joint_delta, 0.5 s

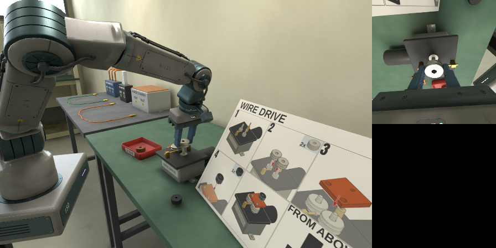R joints 56 50 75 101 -33 70 -87, 530 1 975, -12 27 -95, -91 -41 0, 39. Torso joints 486. Camera 419 -656 1256, 17 93 -32, 98 -19 -2

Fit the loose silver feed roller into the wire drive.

R496509488507491485501490
